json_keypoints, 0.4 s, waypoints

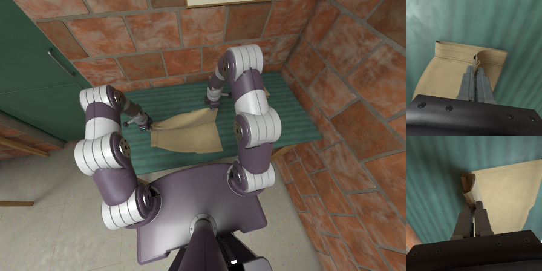R 508 -191 993, 15 -1 -99, -99 5 -15, 10. L 526 216 890, 15 -1 -99, 99 -5 15, 7. Base. Camera 6 -15 1653, 45 -11 -89, -24 -97 0
{"right": {"points": [490.3, -189.7, 1112.1, 523.0, -191.4, 995.7, 493.5, -190.1, 991.3]}, "left": {"points": [508.5, 216.9, 1009.1, 539.6, 215.2, 892.4, 512.5, 216.5, 888.4]}, "base": [0.0, 0.0, 0.000]}

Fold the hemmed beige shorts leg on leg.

{"right": {"points": [498.4, -189.6, 1112.9, 529.0, -191.2, 996.2, 503.8, -190.1, 992.4]}, "left": {"points": [516.4, 216.8, 1009.5, 548.1, 215.1, 892.9, 520.3, 216.4, 888.7]}, "base": [-9.4, 0.0, 0.000]}
